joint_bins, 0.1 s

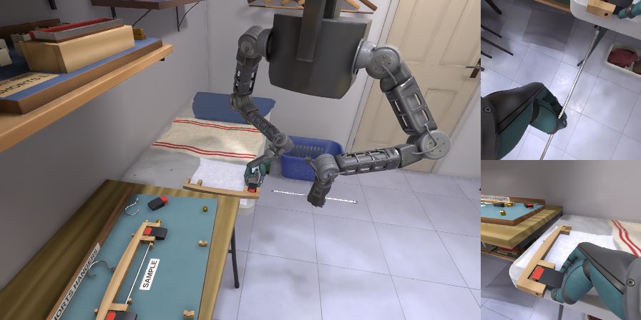R joints -18 21 -59 111 -51 -92 143, 260 -94 757, 47 17 -87, 35 -94 1, 19, tips 15 24 125, 15 71 125, 7 44 66, -10 42 59. L joints 3 47 -54 118 39 -87 46, 188 179 757, -75 10 -66, -64 14 75, 0, tips 15 -43 124, 21 -54 125, 5 -52 125, -12 -49 122. Torso joints 416. Base. Camera 1095 288 1500, -73 -39 -56, -50 87 4

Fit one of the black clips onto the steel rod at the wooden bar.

128 127 129 128 130 129 129 11 128 128 128 128 128 128 128 128 128 128 128 128 129 125 127 127 127 127 128 0 128 128 128 128 128 128 128 128 128 128 128 128 128 128 128 128
